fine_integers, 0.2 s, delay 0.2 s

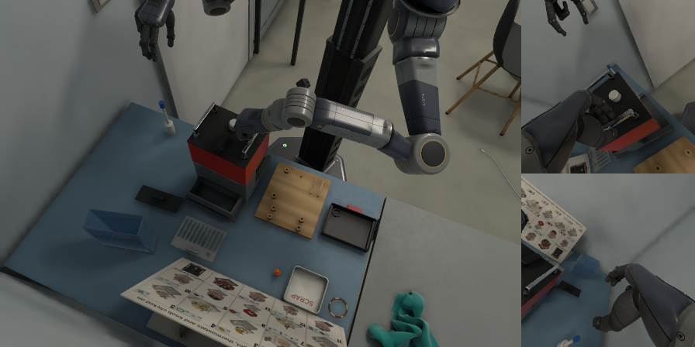R 460 -273 421, 24 9 -97, 91 33 26, 70, tips 15 4 124, 24 89 125, 7 89 125, -10 40 66, -21 39 59. L 425 35 292, 0 -1 -100, -27 96 -1, 16, tips 15 -31 125, 24 -62 125, 6 -62 125, -10 -41 62, -22 -40 55. Base. Camera 825 400 1068, -37 -31 -88, -68 73 4
46045,-27271,42075,17112,24324,3227,7047,1519,380,12438,2389,8921,12534,651,8934,12536,-974,4046,6559,-2138,3877,5930,42521,3491,29158,4333,-31064,142,1583,1493,-3123,12459,2433,-6169,12516,634,-6242,12510,-1022,-4093,6198,-2177,-3961,5516,0,0,0

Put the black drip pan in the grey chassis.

46066,-27277,42064,17115,24326,3234,7056,1526,365,12441,2386,8936,12532,647,8932,12534,-976,4049,6575,-2116,3877,5931,42541,3463,31211,4334,-31065,141,1627,1501,-3117,12483,2332,-6264,12516,634,-6305,12506,-1019,-4122,6527,-2069,-3909,5774,2,-6,3
